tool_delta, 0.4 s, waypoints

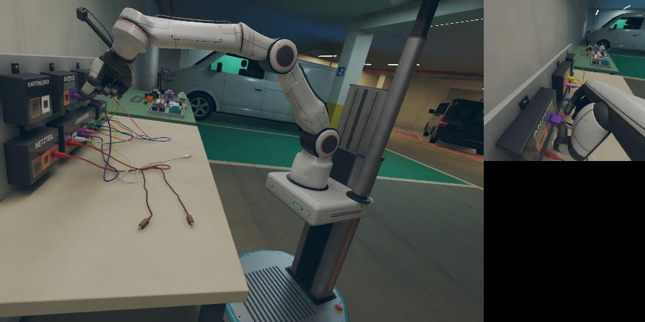R -465 153 814, -52 85 -11, -21 0 98, 11, tips 24 43 154, 25 90 156, 9 62 105, -14 57 94, -30 55 84. Base. Camera 1210, 6 31 95, 98 -18 0

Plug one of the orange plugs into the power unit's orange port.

R501499493500500500502t500499501i500501501m500500501r499500500l500500500 B500500500
